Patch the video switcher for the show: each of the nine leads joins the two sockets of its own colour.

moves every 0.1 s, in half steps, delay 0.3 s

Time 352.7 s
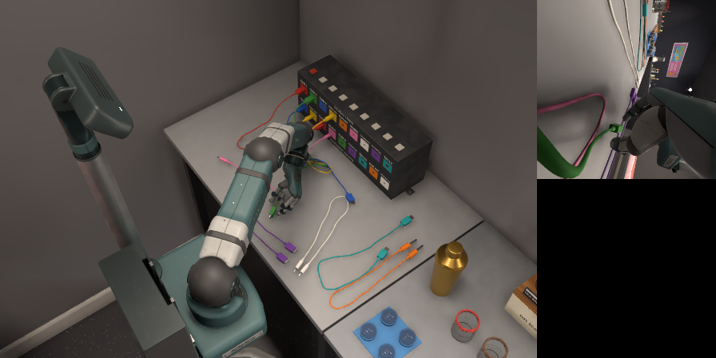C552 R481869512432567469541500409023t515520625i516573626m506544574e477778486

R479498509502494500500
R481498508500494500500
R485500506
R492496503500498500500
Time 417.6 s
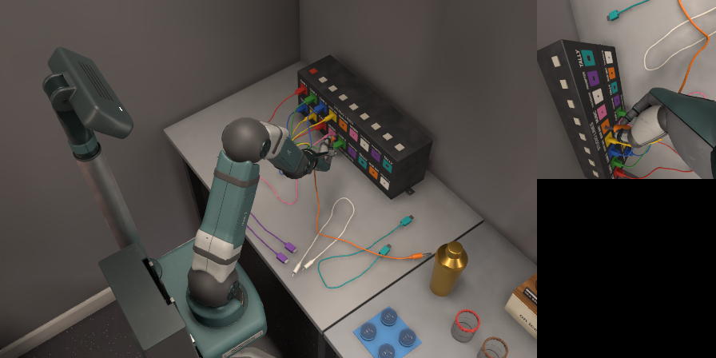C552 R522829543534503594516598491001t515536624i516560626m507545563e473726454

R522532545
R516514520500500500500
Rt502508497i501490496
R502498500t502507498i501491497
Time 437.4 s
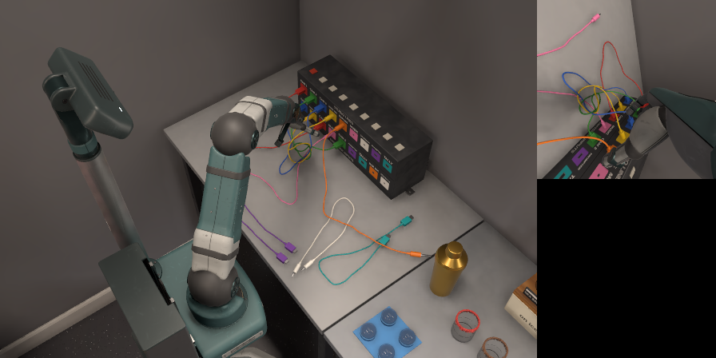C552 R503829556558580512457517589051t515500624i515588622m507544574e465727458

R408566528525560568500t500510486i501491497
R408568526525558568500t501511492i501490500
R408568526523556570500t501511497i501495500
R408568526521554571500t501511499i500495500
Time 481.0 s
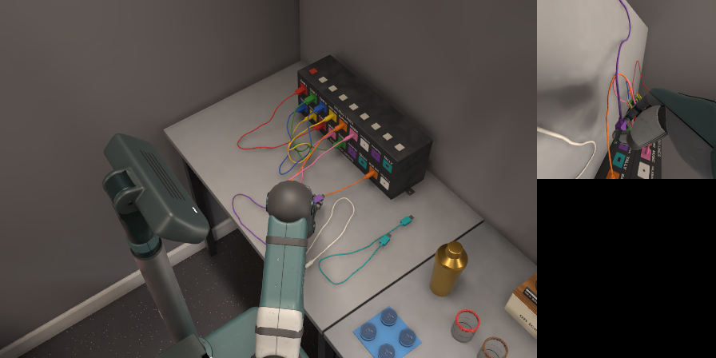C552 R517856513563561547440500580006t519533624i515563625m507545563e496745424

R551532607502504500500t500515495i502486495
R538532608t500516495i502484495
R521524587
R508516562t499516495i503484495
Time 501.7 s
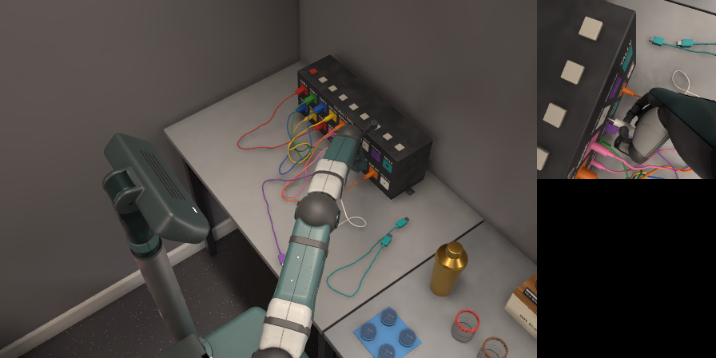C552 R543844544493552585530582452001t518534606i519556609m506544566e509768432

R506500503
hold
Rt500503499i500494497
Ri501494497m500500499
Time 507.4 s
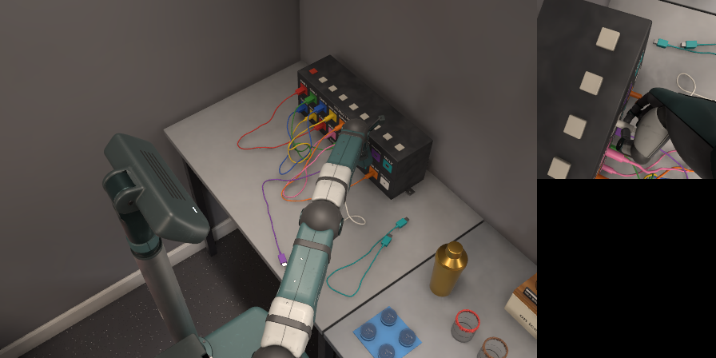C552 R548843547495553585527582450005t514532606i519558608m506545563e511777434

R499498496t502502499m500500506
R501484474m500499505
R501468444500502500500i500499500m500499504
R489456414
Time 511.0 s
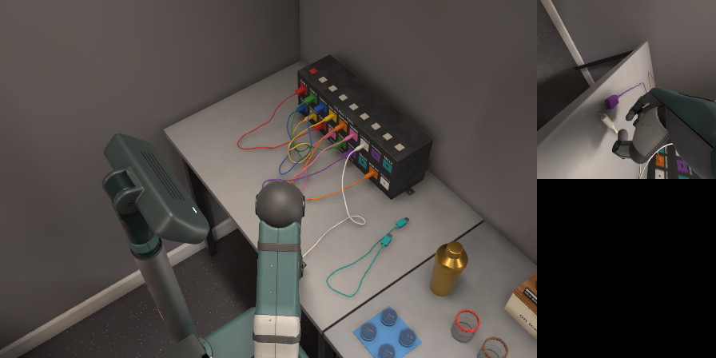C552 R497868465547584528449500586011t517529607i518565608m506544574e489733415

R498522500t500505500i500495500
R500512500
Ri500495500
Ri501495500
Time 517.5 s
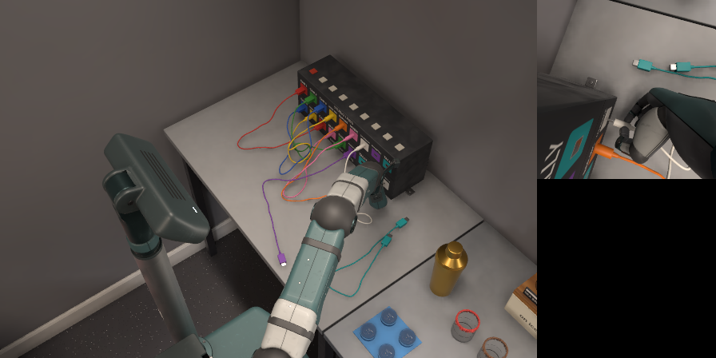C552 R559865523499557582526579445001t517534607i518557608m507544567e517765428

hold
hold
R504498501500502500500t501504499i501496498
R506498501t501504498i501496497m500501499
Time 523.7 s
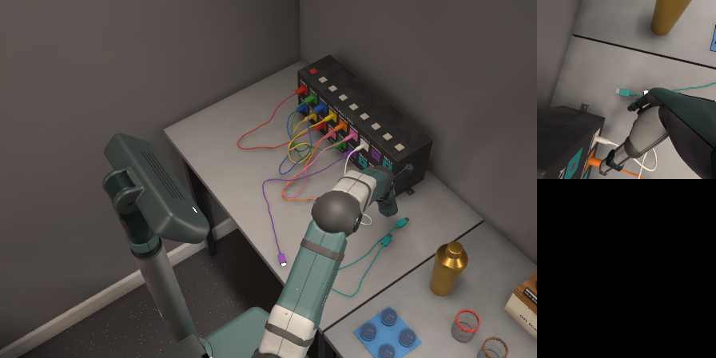C552 R563849505504558581522579443069t515489623i516602625m507544574e517744416

R498474466497450477500t500512500i500490500
R506490485492430467500t500513500i500488500
R511498495491420461500t500513500i500488500
R512502498490416456500t500512500i500489500
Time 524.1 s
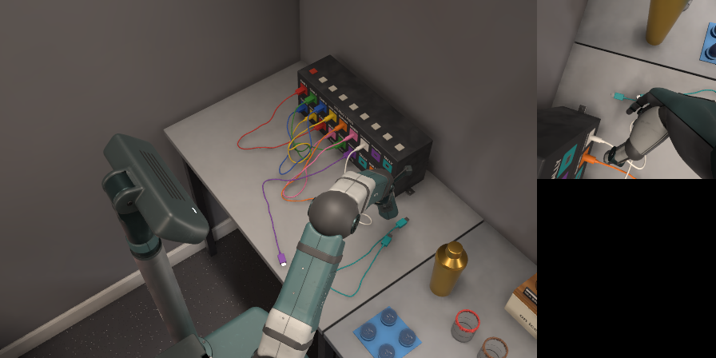C552 R561842497498558582534577446048t515504624i515590625m507544574e515735408

R510502499488414454500t500510500i500489500
R508502503486414452500t500508500i500495500
R508502503484414450500t500502500i500495500
R506500501482416449500t500502500i500497500
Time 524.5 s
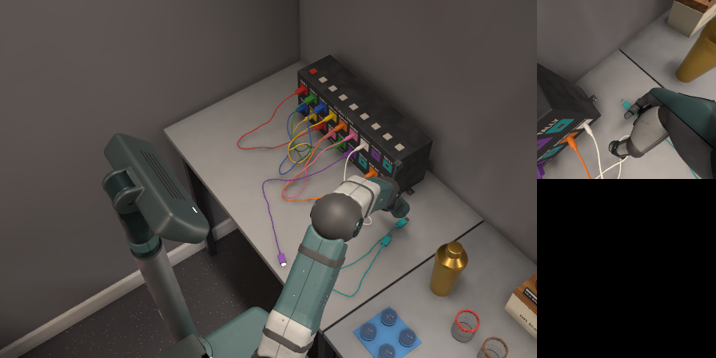C552 R562842495471568567579557476027t515518624i515577626m507544574e517735407

R504500502483416447500t501508498i501489498m500500499
R500502502483416445500t500501500i500498500m499500500
R498502502481416443500i500501500
R498502502479418441500m500500501
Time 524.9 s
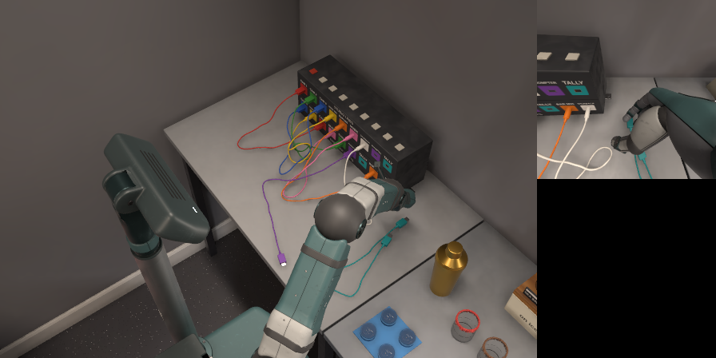C552 R564843494466585540594528521020t515523625i515571626m507544574e518735407

R496504501478418439500t500499500
R496506499478418437500
R496506498478422435500
R498512498478428437500
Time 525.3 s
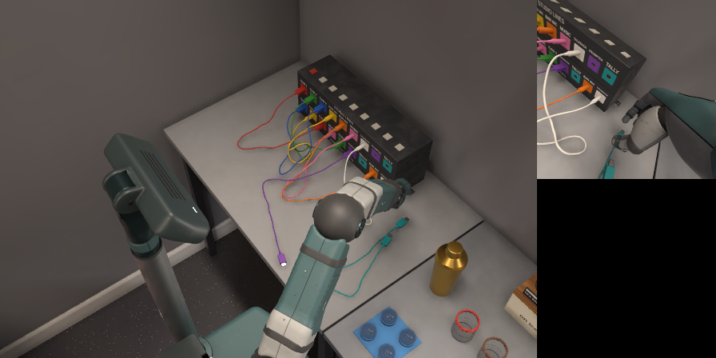C552 R565844493495599509563496577017t515524624i515569625m506544574e517735408

R506524499479436443500
R524550503483458458500
R543572510491480475500
R547574512495494489500
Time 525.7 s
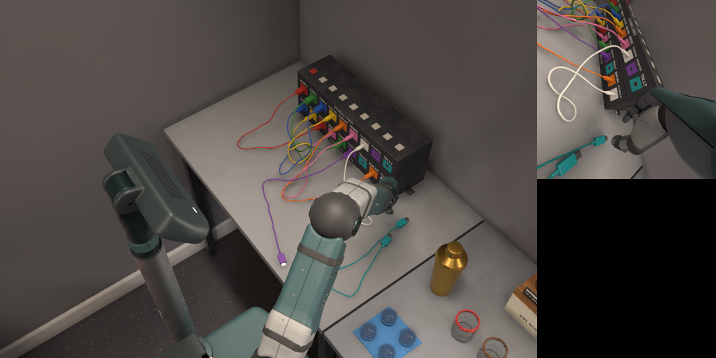C552 R566846493539592502509494599017t515524624i515569625m506544574e516736409

R537560509498502498500
R520532505
hold
hold
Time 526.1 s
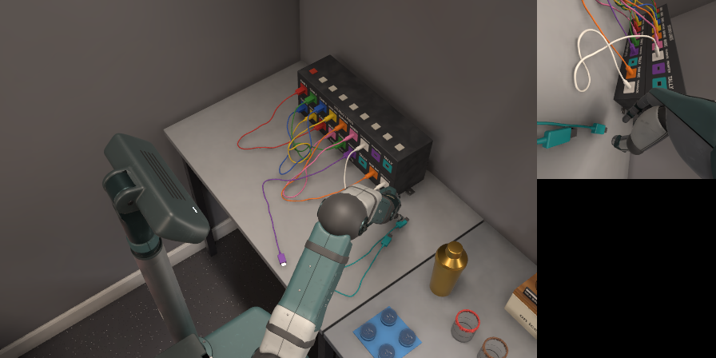C552 R575860495553585503494500600017t515524624i515569625m506544574e522748416

hold
R498506498504490484500t500499500i500501500
R495516495506480469500
R491522495507474459500
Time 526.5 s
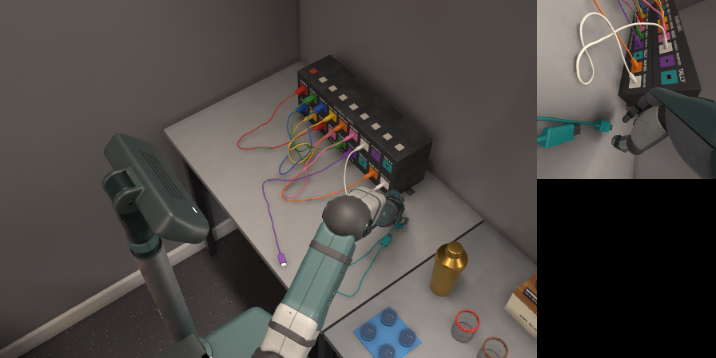C552 R576862495553585502495500600017t515524624i515569625m506544574e523749416

R489526494508474455500
R491532495507480463500
R495536495503488474500
R498530498502494486500
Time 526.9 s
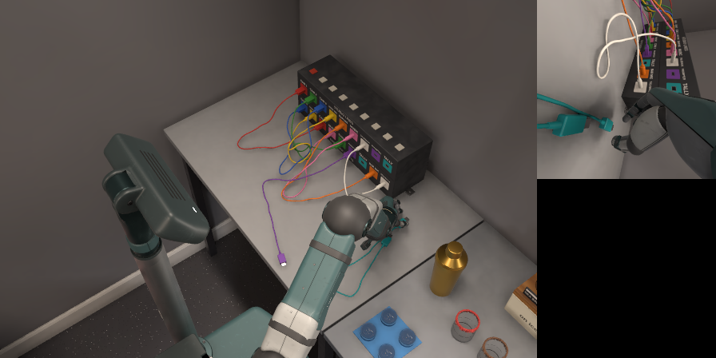C552 R576866495572567517478499597018t515524624i515570625m506544574e523753419

R500520500t500505500i500496500
R500510500500500500500
Ri500496500
Rt500504500i500495500
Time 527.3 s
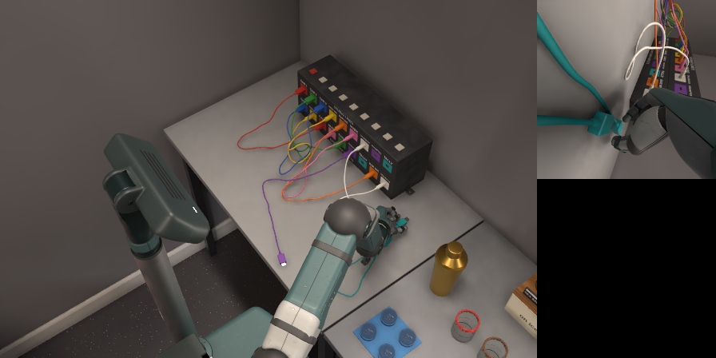C552 R575872495579557523472500596017t515524624i515570625m506544574e524759422

R500500500t500503500
Rt500504500i500495500
Rt500501499i500498499
Rt501505498i501494498m500500498
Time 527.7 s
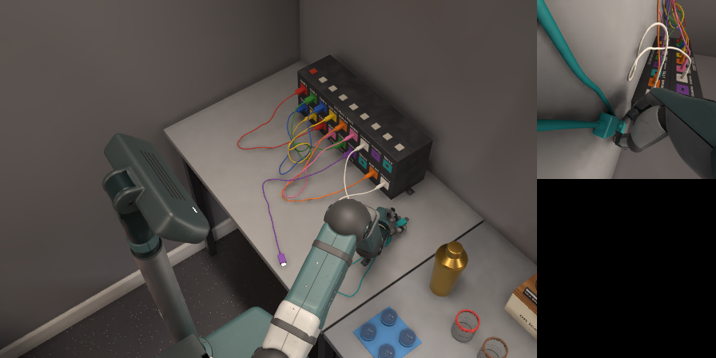C552 R575872494579557523472500596010t515529624i515565626m506544574e524760422

Rm500500497
Rt501506499
Rt500505499m500500497
Rm500500497
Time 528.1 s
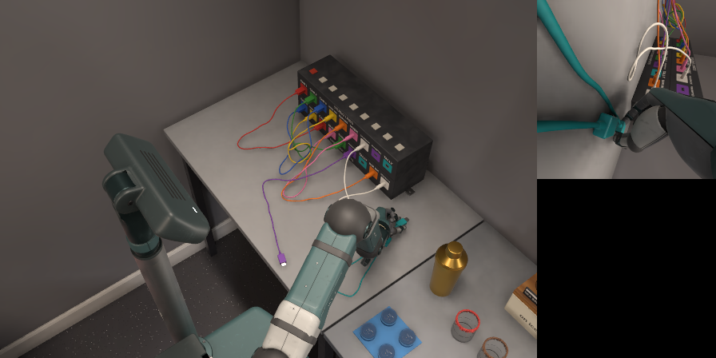C552 R575872494579557523472500596008t516530624i516563625m507544573e524760422

Rm500500497
Rt500507498i501493498m500500497
Rt501512497i502488496m500500497
R500496500t501515496i502484495m500500497
R500478500m500500497
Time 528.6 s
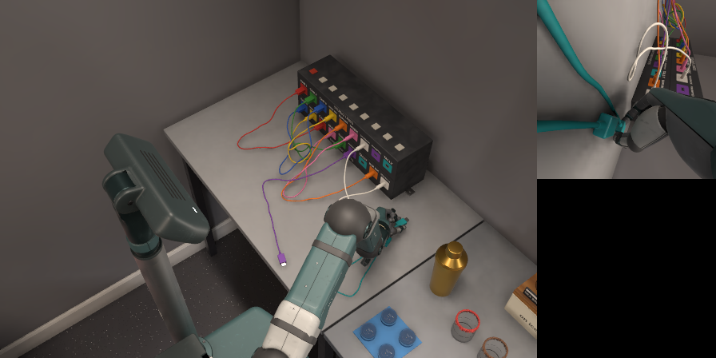C552 R575872494579557523472500596008t515530624i516563625m507544569e524760422

R496452499m500500497
R478420499500496500500
R455400502500494502500m500501498
R443414523500490502500
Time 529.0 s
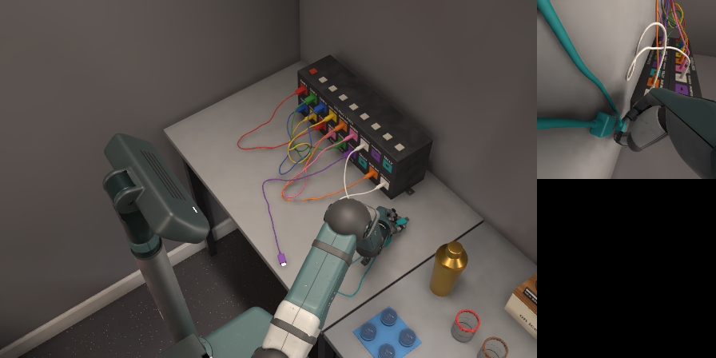C552 R575869495579557523472500596006t516532624i515562625m507544565e523756420

R437440552500486502500
R437470585500484502500
R436492605500484502500
R437510613500484502500
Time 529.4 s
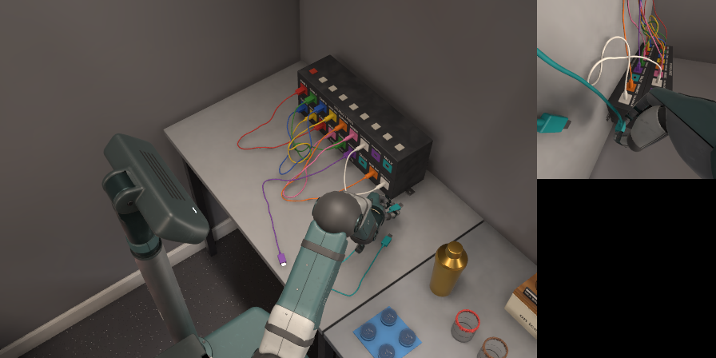C552 R565851498577558528466500594007t516532624i515562625m507545563e514742416

R441522613500484502500
R445542610500486500500
R452556603502488500500
R462554578502492500500t501515495i503484494
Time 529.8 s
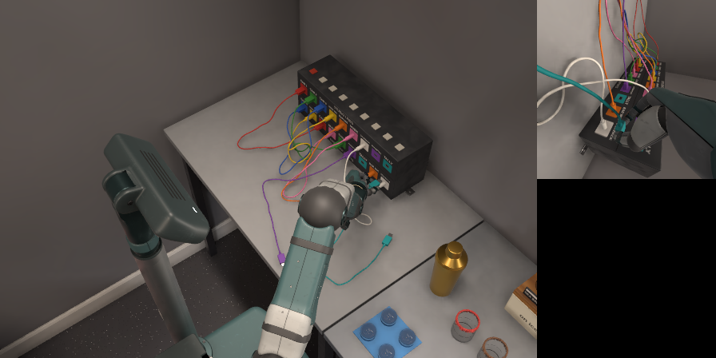C552 R552850520572559536456500590007t516532624i515562625m507545563e509751424

R473542549502494500500
R485522522
R493508507
hold
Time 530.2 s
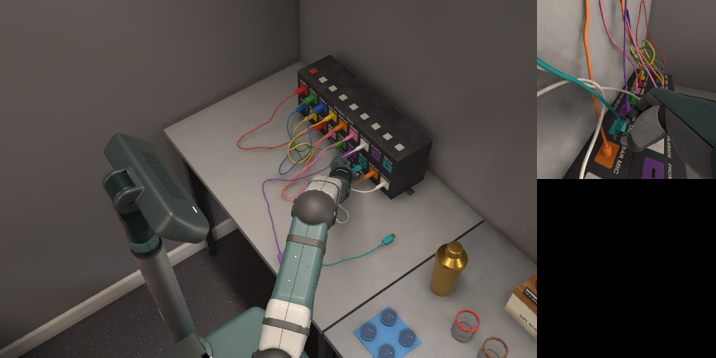C552 R544860539569559541449500586007t516532624i516562625m507545563e506767433

hold
hold
hold
R502500500
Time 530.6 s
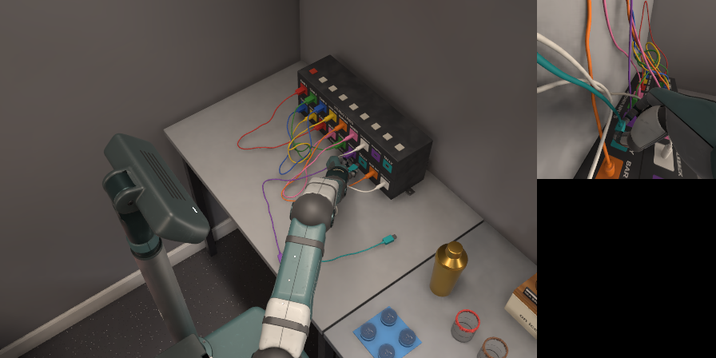C552 R542862541569559542448499586007t516532624i516562625m507545563e506768433

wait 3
R508498499
R514494500500502500500
R514494502
R512496504
R510498503
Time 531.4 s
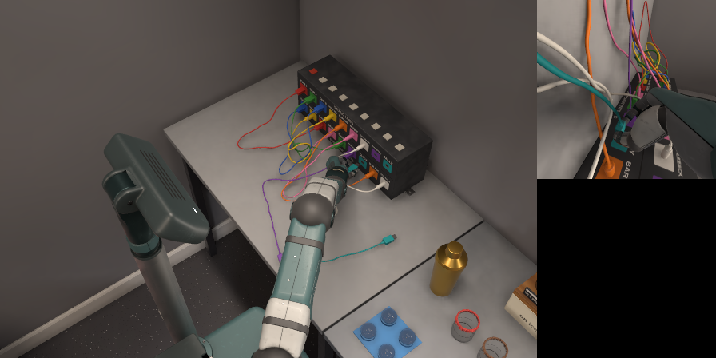C552 R543862541569559542449499586007t516532624i516562625m507545563e506768433

R508500503
R506500503500500500500
hold
R504500499
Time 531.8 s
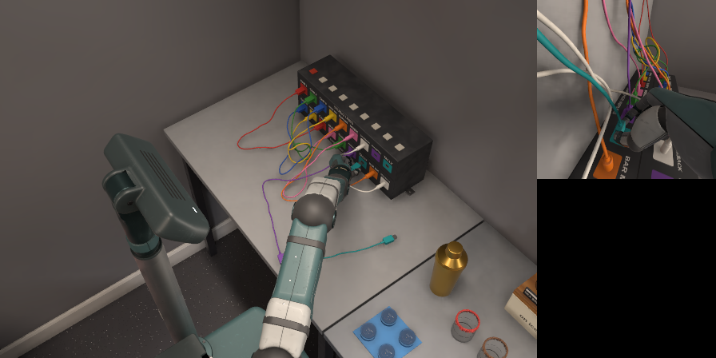C552 R545861542569559541449499586007t516532624i516562625m507545563e507769433

hold
R502500498500502502500
R502498498
R504498501
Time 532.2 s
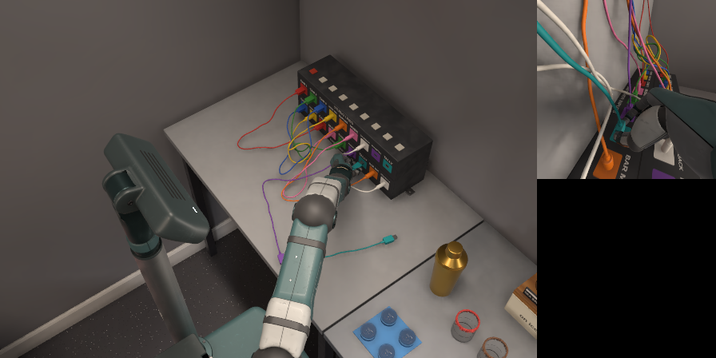C552 R546861542570559541450499586007t516532624i516562625m507545563e507770433

R504500502
R504500502
R501500504
R501500506
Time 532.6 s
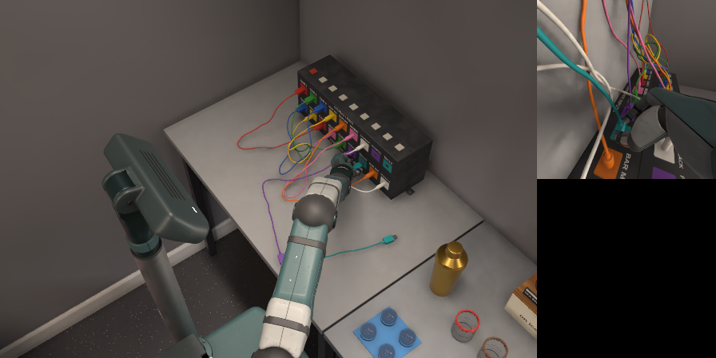C552 R546861542569560541450499587007t515532624i516562625m507545563e507769433

R501500506
hold
R501500504
hold
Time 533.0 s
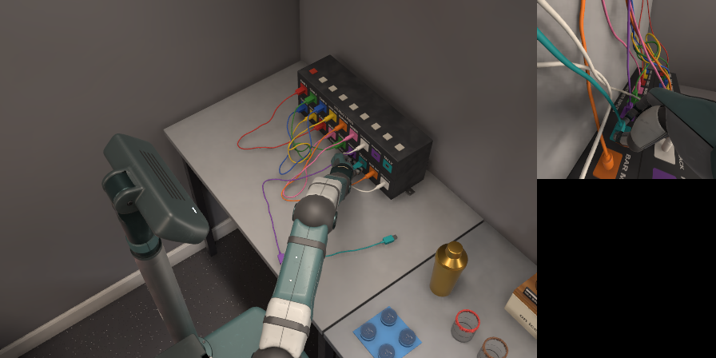C552 R546861543569560541450499587007t516531624i516562625m507545563e507770433

hold
R505500507t501518494i502483494
R509502509t501519494i502481494
R509502509t501520493i503481493
hold
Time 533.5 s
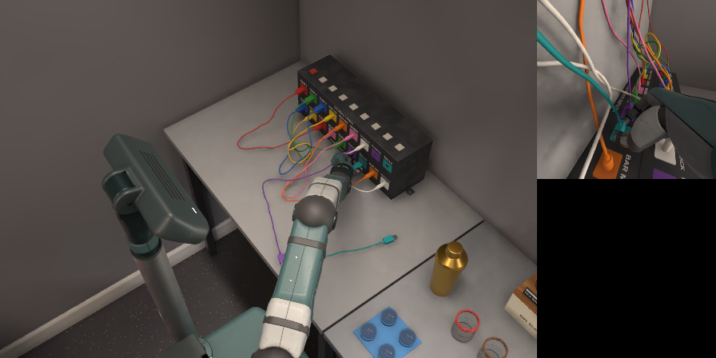C552 R546861543569560541450499587007t516531624i516561625m507545563e507771433

hold
hold
R511502506
R517502506500502500500t501522493i503479492
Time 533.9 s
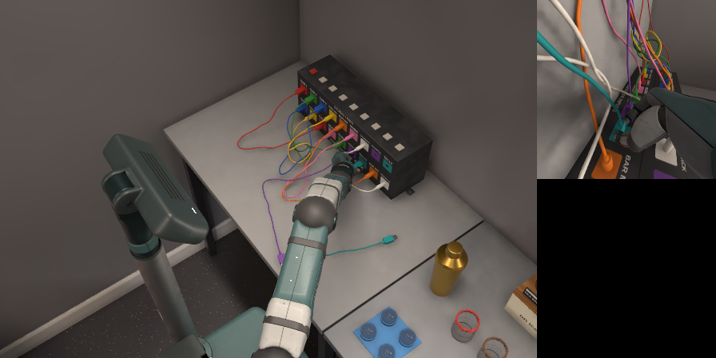C552 R547861544569560540450499587006t516532624i516561625m507545563e507772434

R515502506t501522492
hold
Rt501523492i504478491
hold
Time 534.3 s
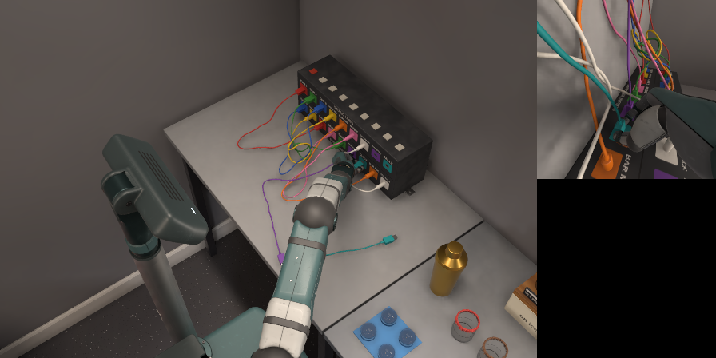C552 R548861544569560540451499587006t517532624i515561625m507545563e508772434

R513504506t502526490i505475489
R519504509t502530487i505471486
R523504509t502531487i506470486
R521504507500502500500
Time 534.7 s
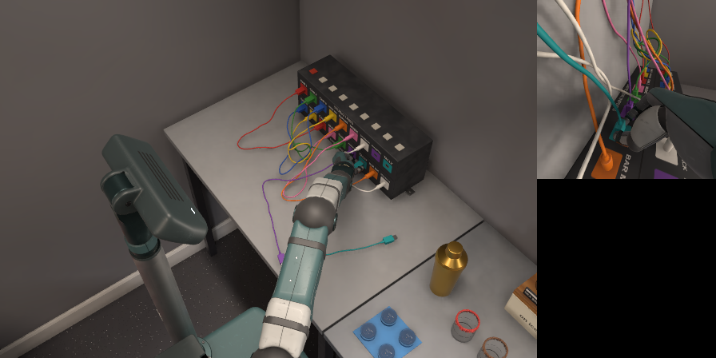C552 R548861544569560540451499587006t517532624i516561625m507545563e508772434

hold
hold
hold
R510504501t501527489i505471487
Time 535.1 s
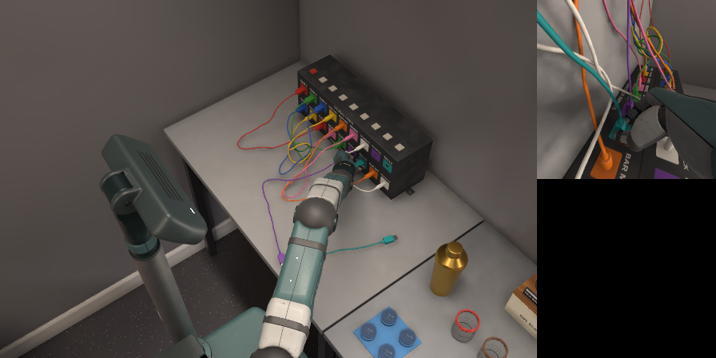C552 R548861545570560540451499587005t517534623i516562625m507545563e508773434

R504502499498500500500t501524491i505474489
R504502499t500516494i503481493m500500502
R504502499500500500500t499502499i501495498m500499505
R504502499t498492501i500505500m500497508
R504502501t498490501i500506500m499499509
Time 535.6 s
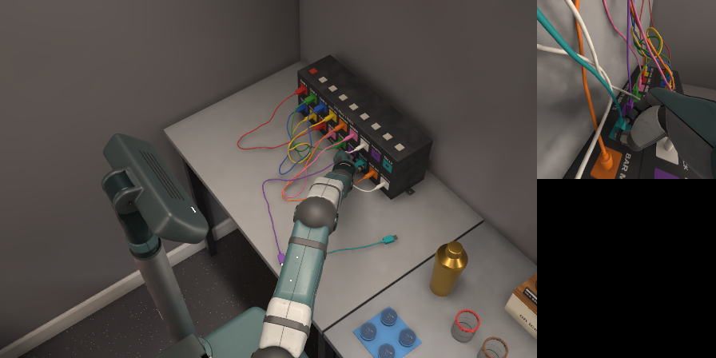C552 R548861545570560540451500587005t517534623i515563625m507545563e508772434

Rt498490501i500506500m499500508
R500500500t500495500i500505500m499502506
Rt500499500i500501500m500501505
R500496498
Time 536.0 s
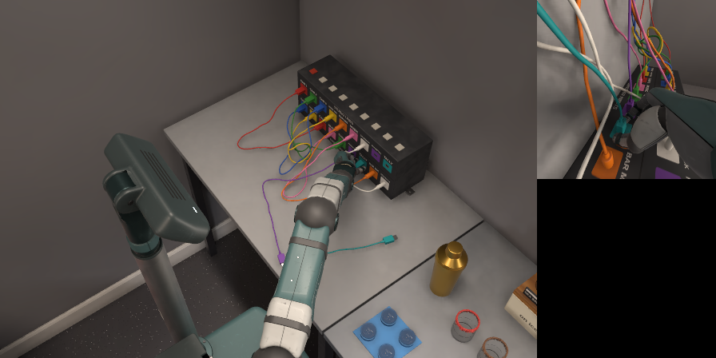C552 R549862545570560540451500587016t515525624i515569625m506543573e508773434

R498478482i500498500
R499456460
R510444427500504500500
R521444402500508500500t500504500i500495500m500500498
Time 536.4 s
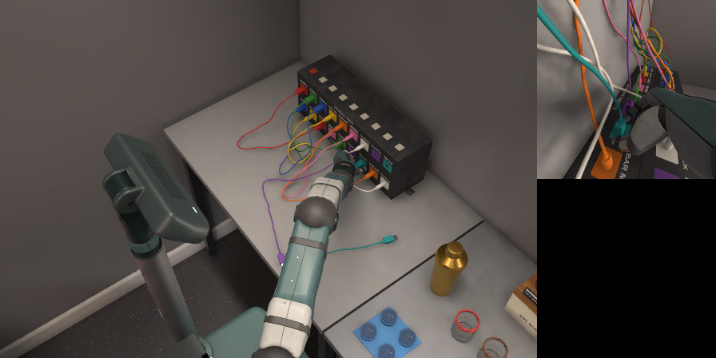C552 R548861544569560540451499587018t515524624i515570625m506544577e508772434

R524450390500510502500m500500497
R519456385498510502500t500504500i500495500
R509460382498508500500t500504500i500495500
R495462382498506502500t500504500i500495500
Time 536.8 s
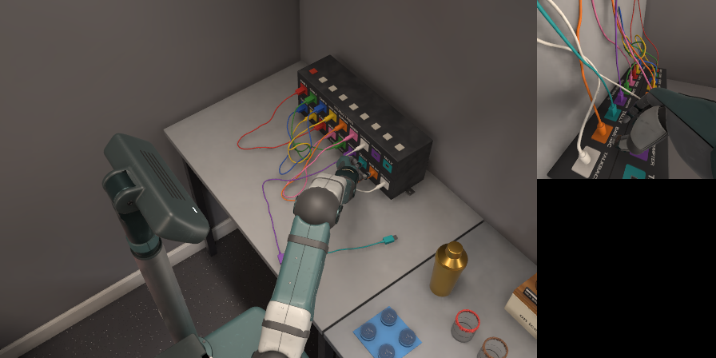C552 R550848525571560537455499589013t515527624i516566625m506544576e508750424

R466468401499506510500t500504500i500495500
R441478424499506520500t500504500i500495500
R422502435498510532500t500504500i501495500
R411524436495514542500t500504500i501494500
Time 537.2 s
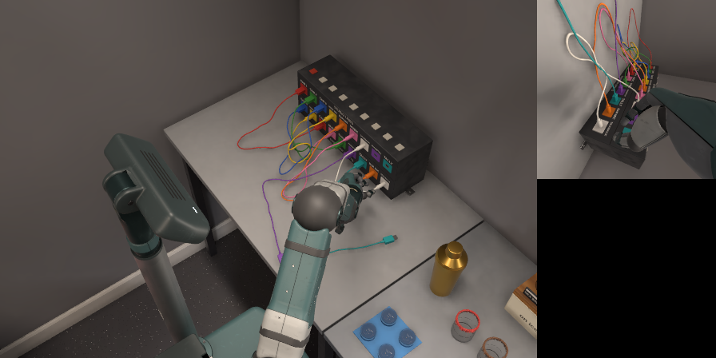C552 R549841503572561534458499591007t515530624i516561626m506544574e507737414

R407534438494516546500t500504500i501494500
R403536439492518547500t500504500i501494500
R403536439490518545500t499504500i500496499
R403536439490518543500t500504500
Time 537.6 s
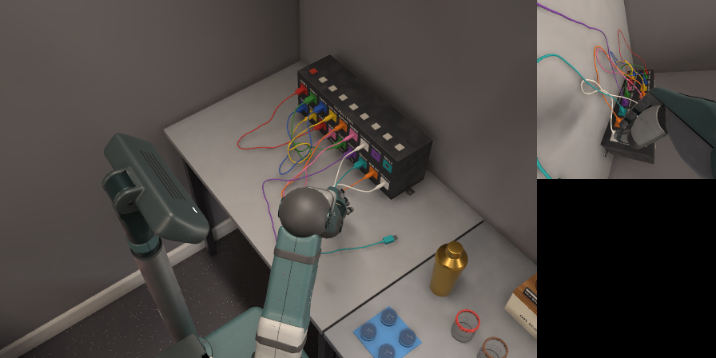C552 R529844487554580526469490594000t515536624i517555626m506544574e499726405

R403536439488520543500t500504500
R403536439487520541500
R403536441487518539500t500503499i500499500
R405536441485518536500t500502499i500501500m500500499
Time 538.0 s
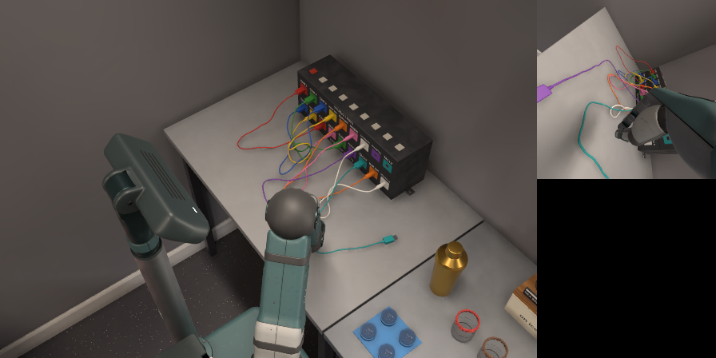C552 R507852473528595514486489598000t515538625i517549625m506544574e493724403

R422530452486514528500
R442522466489510519500t501505499i501496499m500500498
R466512481494506511500m500500497
Rm500500497
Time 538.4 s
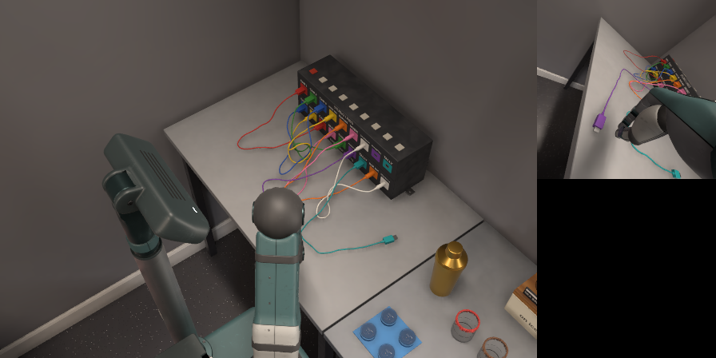C552 R488860461505600503501497600000t515539625i517551625m506544574e487724404

Rm500500497
Rt500504498m500500497
hold
hold
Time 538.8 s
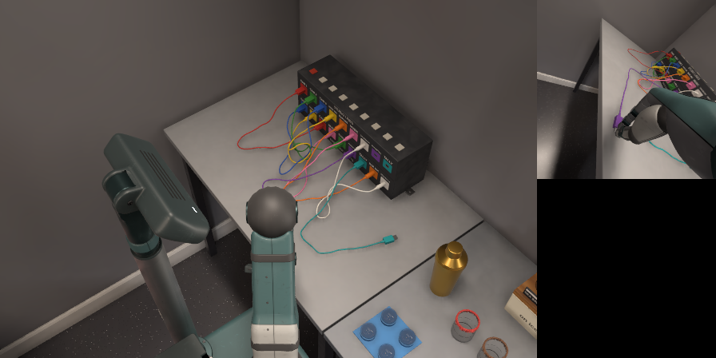C552 R483861458500600500504500600000t515539625i517551625m506544570e485724405

hold
R500498502
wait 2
Rt500504499i500497499
hold
R498508500t500503499
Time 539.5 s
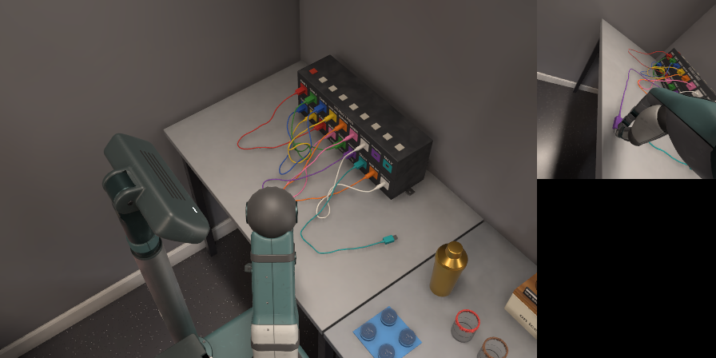C552 R483861459500600500504500600000t515539624i517550625m506544568e485724404

R496520499500498500500
R496532501i501497499
R496540501
R498538500
R498530500
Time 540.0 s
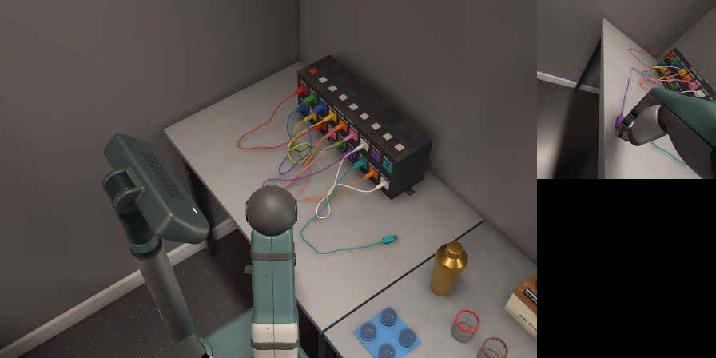C552 R483865459500600500503500600000t515539624i517550625m506544568e485727408

R504518502
R513506506500502500500
R523500509500506500500
R528500514500508500500t501507498i501493498
